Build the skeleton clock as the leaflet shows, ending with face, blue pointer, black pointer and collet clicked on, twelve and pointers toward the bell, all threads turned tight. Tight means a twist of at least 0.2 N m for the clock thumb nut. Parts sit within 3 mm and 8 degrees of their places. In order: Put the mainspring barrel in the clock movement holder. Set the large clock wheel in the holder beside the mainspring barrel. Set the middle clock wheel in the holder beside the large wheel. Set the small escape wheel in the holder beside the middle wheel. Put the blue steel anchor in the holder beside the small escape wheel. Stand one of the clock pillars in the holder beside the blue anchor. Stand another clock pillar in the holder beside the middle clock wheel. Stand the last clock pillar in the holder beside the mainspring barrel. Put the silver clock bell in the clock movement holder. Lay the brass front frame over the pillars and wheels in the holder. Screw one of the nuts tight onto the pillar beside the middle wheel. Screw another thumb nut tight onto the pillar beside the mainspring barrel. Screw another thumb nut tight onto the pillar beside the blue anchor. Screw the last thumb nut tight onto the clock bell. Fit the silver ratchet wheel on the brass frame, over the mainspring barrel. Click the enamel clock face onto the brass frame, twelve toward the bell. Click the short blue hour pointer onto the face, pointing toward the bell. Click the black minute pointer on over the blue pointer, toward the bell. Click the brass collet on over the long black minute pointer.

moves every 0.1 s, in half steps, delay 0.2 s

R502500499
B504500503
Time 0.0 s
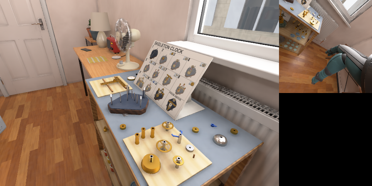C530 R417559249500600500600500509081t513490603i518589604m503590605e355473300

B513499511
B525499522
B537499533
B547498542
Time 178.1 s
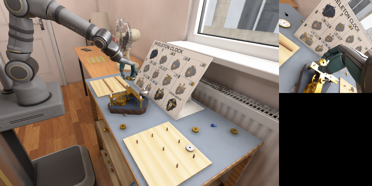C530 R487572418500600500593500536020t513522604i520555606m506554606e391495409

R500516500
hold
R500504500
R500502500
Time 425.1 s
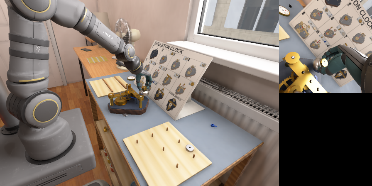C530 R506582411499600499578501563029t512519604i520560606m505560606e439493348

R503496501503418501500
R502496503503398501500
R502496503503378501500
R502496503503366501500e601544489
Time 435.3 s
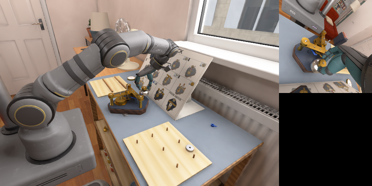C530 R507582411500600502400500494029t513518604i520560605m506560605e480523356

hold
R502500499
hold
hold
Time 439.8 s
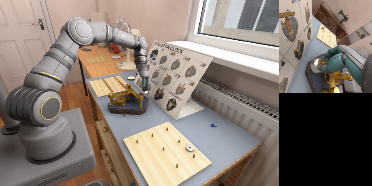C530 R507582411500600500510500401018t513523604i520553605m505554606e448517382

R497498499500496500500t499507498i499496499m500495498
R497498499500494500500t500502500i500499500m500498500
Rt500499500i500501500m500501500
R499498498500490500500t500499500i500501500m500501500
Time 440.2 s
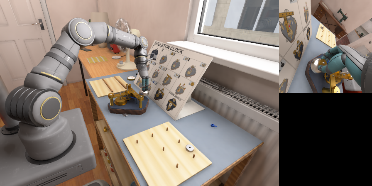C530 R507582411500600500509500400019t513523604i520553605m505554606e448517383

R499498498500470500500t499498500i500502500m500502500
R499498498500446500500t500497500i500502500m500502500
R501498497501416502500t500496500i500504500m500504500
R501498497500390500500t500498500
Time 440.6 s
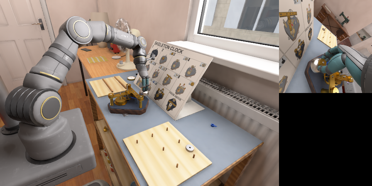C530 R507582411500600500519500402023t513521605i520556605m505556606e447516382

R502498499500374500500
R500498500500366500500m500501499
R498500501500364500500
R497500499500364500500
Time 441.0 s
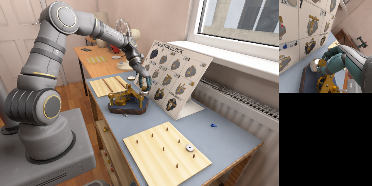C530 R507582411500600500571500430029t513518605i520559605m505560606e440506374

R497500499500364500500
R497500499500368500500
R499498498500384500500
R501498497502404499500
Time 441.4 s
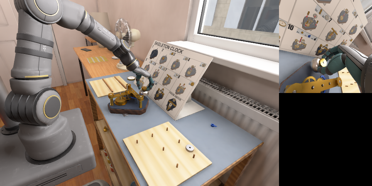C530 R507582411499600499600501500029t513518605i520560605m505560605e436496359

R503498498503420501500
R503498498503428501500e526496463
R505498497502430499500
R505496497502430499500
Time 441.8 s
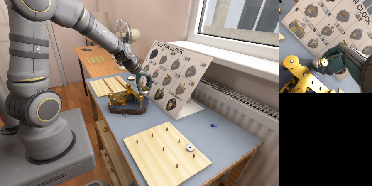C530 R506582411499600499585501553029t513518605i520560605m505560605e438493349

R504496500502430499500
R503496501502422499500e548510475
R502498503503402501500
R504496502503382501500
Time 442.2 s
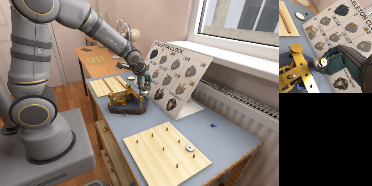C530 R506582410500600499558501581029t513518605i520560605m505560605e443493344

R504496502503370501500
R503496501503364501500
R501498497501364502500
R502500496501364502500
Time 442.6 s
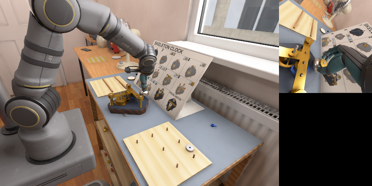C530 R506582411501600499497501600029t513518605i520560605m505560605e455497341

R502502496501364502500
R504504495498364501500
R502504496498364501500
R502504496497364499500
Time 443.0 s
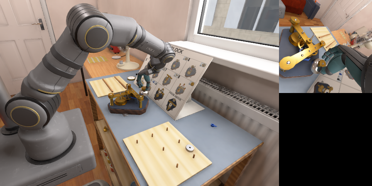C530 R506581411500600501428500569029t513518605i520560605m505560605e471508343

R501502497497364499500
R501502497497382499500
R499502498496422500500
R499500498496460500500
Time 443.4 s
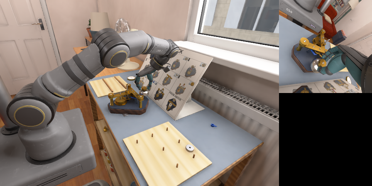C530 R507582411500600502400500499029t513518605i520560605m505560605e480522355

hold
hold
hold
R501500497499502498500t500503500i500498500m500499500
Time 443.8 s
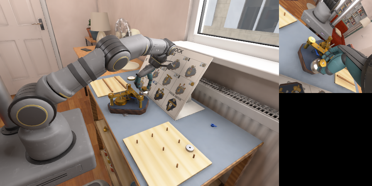C530 R507582411499600500404499474029t513518605i520560605m505560605e480528362

R501500497499504498500t500506500i500494500m500495500
R502500499502506499500
R500500500502506499500t500501500i500494500m500495500
R500498500500506500500i500494500m500495500
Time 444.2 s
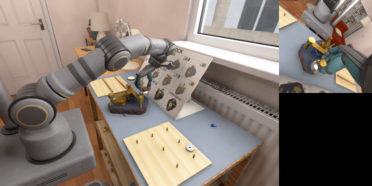C530 R507582411500600500403500475024t513520605i520557606m505558605e480528362

R499498498500510500500i500496500m500495500
R502500499500528500500t500502500i499498500m500499500
R502500499500552500500t500507499i499497499m500499499
R502500499500582500500t501511497i499495498m500497498
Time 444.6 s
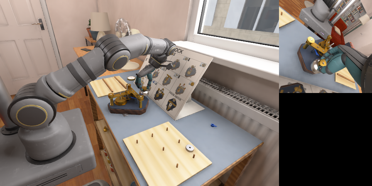C530 R507582411500600500402500479020t513520605i521552606m505554606e480527361

R500498500500608500500t501513497i499494498m500495498
R500498500501626502500t501511497
R500498500503634501500
R502498499503636501500m499495498
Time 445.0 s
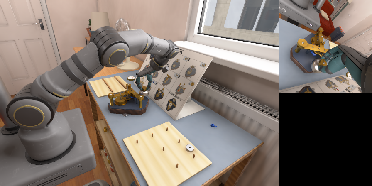C530 R507582411501600499403501526018t512522604i521552606m506554605e480521354

R502498499500636500500t502511497
R502498499500636500500
R501498497500636500500
R502498496502636499500
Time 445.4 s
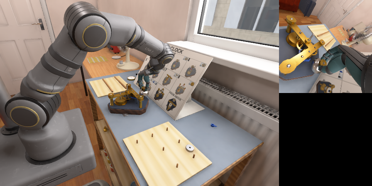C530 R506582411500600500449500586018t512522604i520552606m505554605e471507342

R502498496502634499500
R501498494500618500500
R500498496500600500500
R501498497499586498500t502509498i498493498m500493498
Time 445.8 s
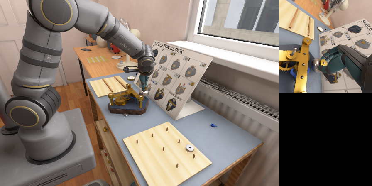C530 R507582411500600499524501597018t512523604i521552606m505555605e454497340

R501498497501578497500
R499498498501574497500t501507498i498491497m500492497e455494530
R499498498502570499500
R499498498500570500500
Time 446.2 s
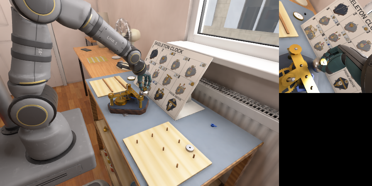C530 R507582411499600500568501573018t514524604i520554606m505556606e444494343

R501498497497582499500e473506540
R501498497496598498500
R501498497495616496500
R502496496495628496500
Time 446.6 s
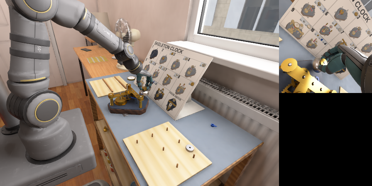C530 R506582411498600501592502538018t513525604i521554606m506556605e439493348

R501496497495634496500
R501496497496634498500
R499496498496636498500
R498498497496636498500
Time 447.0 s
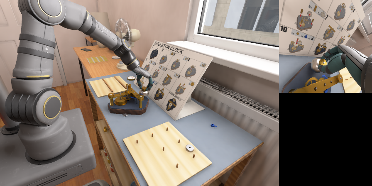C530 R507582411499600501595502468018t514523604i521553606m506555605e437497360

R496498498497636499500
R496498498498634501500
R494498499498610501500t503511498i499494498m499494498
R494498499498570501500
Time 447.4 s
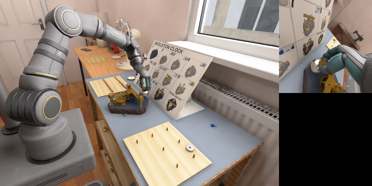C530 R507582411501600501545501411018t511522604i521552605m506554605e441508376

hold
R500498500t506509498i498493498m500497499
Rt507510498
Ri497492498
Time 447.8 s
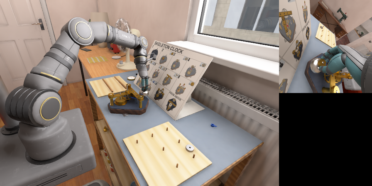C530 R507582411501600500507500400017t509523604i521552605m505553604e448517382

Rt506507498i498494498m500497499
R502498499t502502500i500498500m500499500
R502498499500498500500t500499500i501500500m500501500
R503498501500496500500t500499500i500501500
R502500499500490500500t500498500i500502500m500502500
R502500499500472500500t500498500i500502500m500502500
